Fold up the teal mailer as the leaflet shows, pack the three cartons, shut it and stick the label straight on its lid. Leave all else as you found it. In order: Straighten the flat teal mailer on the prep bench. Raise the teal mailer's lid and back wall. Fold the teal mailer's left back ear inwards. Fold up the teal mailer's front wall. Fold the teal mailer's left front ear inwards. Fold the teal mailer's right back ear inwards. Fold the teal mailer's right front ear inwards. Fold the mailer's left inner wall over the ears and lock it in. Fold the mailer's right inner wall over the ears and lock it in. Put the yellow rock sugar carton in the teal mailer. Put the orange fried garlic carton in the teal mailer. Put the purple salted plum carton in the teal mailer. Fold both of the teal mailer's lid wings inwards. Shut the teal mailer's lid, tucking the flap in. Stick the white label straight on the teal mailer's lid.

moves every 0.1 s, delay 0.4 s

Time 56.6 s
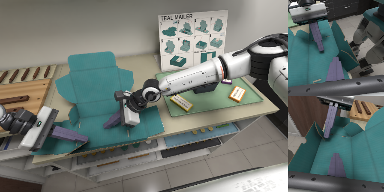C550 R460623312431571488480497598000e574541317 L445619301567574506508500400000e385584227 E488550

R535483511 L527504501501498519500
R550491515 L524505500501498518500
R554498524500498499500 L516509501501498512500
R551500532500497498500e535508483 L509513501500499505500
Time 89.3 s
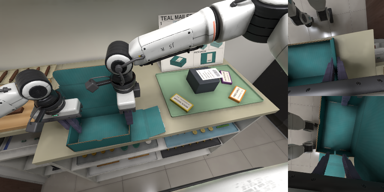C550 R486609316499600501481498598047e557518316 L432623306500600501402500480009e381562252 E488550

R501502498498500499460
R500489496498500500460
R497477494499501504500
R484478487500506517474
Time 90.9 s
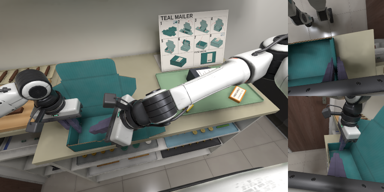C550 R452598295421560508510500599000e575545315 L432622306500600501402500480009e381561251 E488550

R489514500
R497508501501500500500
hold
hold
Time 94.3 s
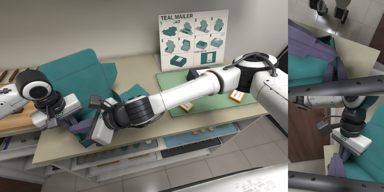C550 R441600298414551503507505600000e571553314 L433623306500600500430500429009e382564251 E488550

Re499503499
R499501500
hold
hold
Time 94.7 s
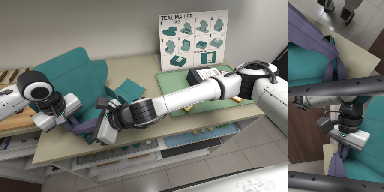C550 R441603298413550503506506600000e572558313 L433624306499600500438500422009e383565251 E488550

R500503501
R501506501
R502510501
R503515502
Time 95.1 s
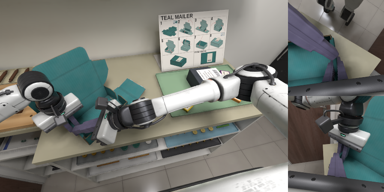C550 R441604298413550503506506600000e572558313 L433624306499600500438500422009e383565251 E488550

R505520503
R506526503e504516493
R507530504e504518492
R508534504
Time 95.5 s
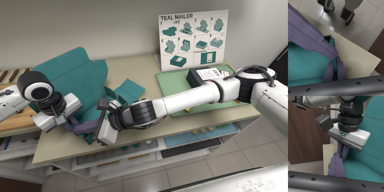C550 R441604299412547502505505600000e573560312 L432624306499600500438500422009e383565251 E488550

R507536505
R507536503e498510496
R506536502e496509497
Re495504499
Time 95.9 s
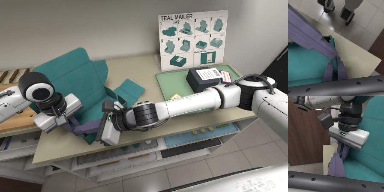C550 R441605299410543502504505600000e576566310 L432625306499600500438500422009e382565251 E488550

hold
hold
R504528500 L500501500500500500495
R503522499 L500501501500500500495
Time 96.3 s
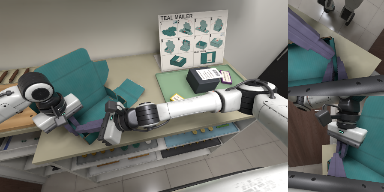C550 R442606300409542502505505600000e577568308 L432625306500600500438500422009e382565251 E488550

R501512498 L499501501500500500495
R500499497e491485509 L499501502
R506486495500500493500e497476511 L498501504500502500500
R515474495500499494500e507467511 L498501507500504500500
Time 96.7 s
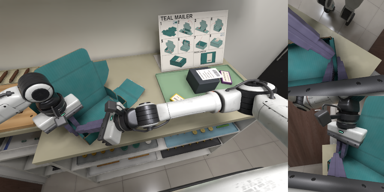C550 R442606300410544503505505600000e576568308 L432625306500600501438500422009e382565250 E488550

R536478495501499490500e520458508 L497501514500510500500
R554490492501499484500e529453504 L496501522500516500500
R561496491502498482500e533452499 L496501526500519500500
R560498494503496482500 L496501526500520500500
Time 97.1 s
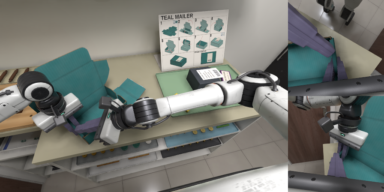C550 R446600298414551503506506600000e577559312 L432624307500600500436500424008e383565251 E488550

R556501502505491483500 L495501525500520500500
R550503510508485486500 L495501524500519500500
R539504519511479490500e524472486 L496501522501517500500
R530506526512475493500e515482490 L497501520501515500500e508494512
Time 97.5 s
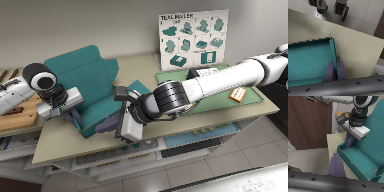C550 R470596295429570503504500600000e591539311 L430624318500600500417500444008e386563257 E488550

R525507532513473494500 L497501517500512500500
R524508535514471495500 L497501512500509500500
R524509537515468495500e503515499 L498501508500506500500
R526510540517465495500e501521501 L499501505500504500500
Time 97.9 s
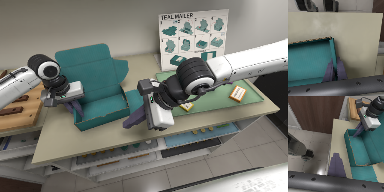C550 R488597303441580496475486596000e602527306 L428624327500600500405500468008e390561263 E488550

R529511544519462495500
R530512547519461495500
R530512547519461494500
R530511548520461494500
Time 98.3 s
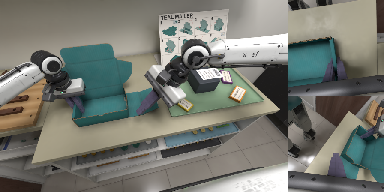C550 R499601319450586489433470568000e604533305 L427624331500600500402500478008e392560265 E488550

R529512547519462495500
R521520534514473498500
R510528518508485501500
R504521508504494501500
